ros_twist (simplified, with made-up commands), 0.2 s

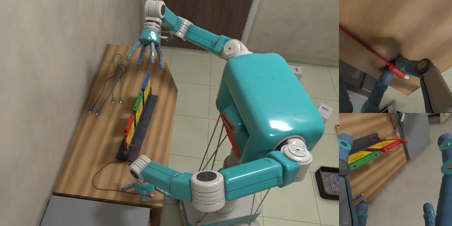R 435 -256 351, 30 70 -64, 92 -4 39, 126, tips 0 -73 123, 72 0 123, 0 72 123, -72 0 123. L 495 147 13, -9 2 -100, -35 -94 1, 10, tips 0 10 124, 96 0 109, 0 -13 123, -94 0 111. Base. Camera 588 669 1196, -18 -60 -78, -98 21 6

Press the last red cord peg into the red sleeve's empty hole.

right_twist: {linear: {x: 0.000, y: 0.000, z: 0.000}, angular: {x: 0.00, y: 0.00, z: 0.00}}
right_gripper: {position: 0.126}
right_thumb: {thumb_x: 0.000, thumb_y: 0.000, thumb_z: 0.000}
right_index: {index_x: 0.000, index_y: 0.000, index_z: 0.000}
right_middle: {middle_x: 0.000, middle_y: 0.000, middle_z: 0.000}
right_ring: {ring_x: 0.000, ring_y: 0.000, ring_z: 0.000}
left_twist: {linear: {x: 0.000, y: 0.000, z: 0.000}, angular: {x: 0.00, y: 0.00, z: 0.00}}
left_gripper: {position: 0.000}
left_thumb: {thumb_x: 0.000, thumb_y: -0.061, thumb_z: -0.048}
left_index: {index_x: -0.016, index_y: 0.000, index_z: 0.014}
left_middle: {middle_x: 0.000, middle_y: 0.091, middle_z: -0.070}
left_ring: {ring_x: 0.020, ring_y: 0.000, ring_z: 0.017}
cmd_vel: {linear: {x: 0.000, y: 0.000}, angular: {z: 0.00}}
